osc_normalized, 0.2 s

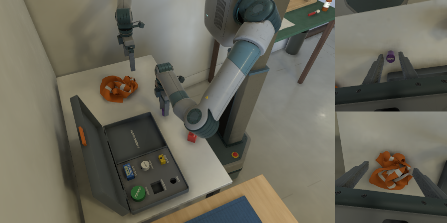R 501 -193 168, 0 0 -100, -1 100 0, 128. L 403 99 39, 0 0 -100, -6 100 0, 43. Base. Camera 680 922 1005, -22 -63 -75, -94 33 1

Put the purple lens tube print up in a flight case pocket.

[0.000, 0.000, 0.000, 0.000, 0.000, 0.000, -1.00, -0.001, 0.000, -0.005, 0.001, 0.004, 0.000, 1.00, 0.000, 0.000, 0.000]
